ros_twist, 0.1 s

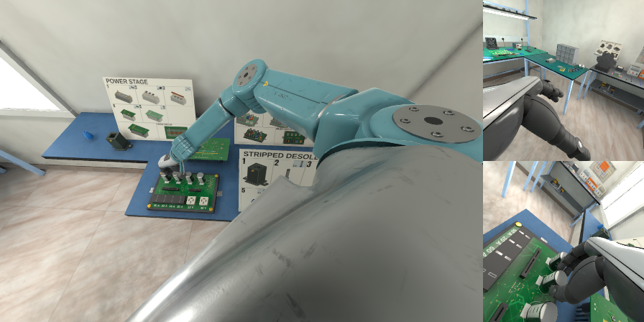R 526 -79 852, 0 -1 -100, 81 58 0, 30, tips 15 24 124, 21 69 125, 4 69 125. L 421 297 1185, 76 11 -64, 15 -99 0, 96, tips 15 12 123, 21 -106 124, 4 -106 125. Base. Head -44 56. Camera 90 -49 1448, 40 -38 -83, -69 -72 0

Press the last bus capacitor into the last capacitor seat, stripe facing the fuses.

right_twist: {linear: {x: -0.001, y: -0.010, z: 0.020}, angular: {x: -0.09, y: 0.02, z: 0.10}}
right_gripper: {position: 0.029}
right_thumb: {thumb_x: 0.000, thumb_y: 0.000, thumb_z: 0.000}
right_index: {index_x: 0.000, index_y: 0.000, index_z: 0.000}
right_middle: {middle_x: 0.000, middle_y: 0.000, middle_z: 0.000}
left_twist: {linear: {x: 0.000, y: 0.000, z: 0.000}, angular: {x: 0.00, y: 0.00, z: 0.00}}
left_gripper: {position: 0.096}
left_thumb: {thumb_x: 0.000, thumb_y: 0.000, thumb_z: 0.000}
left_index: {index_x: 0.000, index_y: 0.000, index_z: 0.000}
left_middle: {middle_x: 0.000, middle_y: 0.000, middle_z: 0.000}
cmd_vel: {linear: {x: 0.000, y: 0.000}, angular: {z: 0.00}}
head: {pan: 0.00, tilt: 0.00}
